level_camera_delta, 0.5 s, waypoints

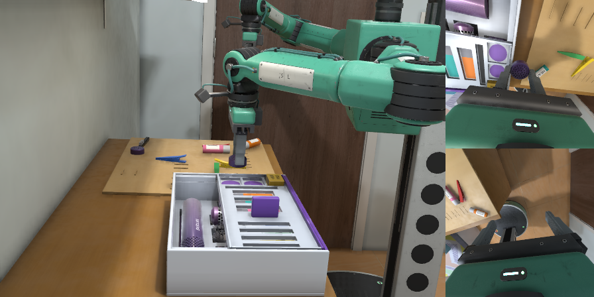R 101 206 1762, 0 100 0, 12 0 99, 110. L 51 328 1083, -1 100 8, -7 -8 99, 41. Base. Camera 448, 1 28 96, 100 -5 0

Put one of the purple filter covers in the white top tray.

R500500500500500499500 L484510444502500501496 B500500500
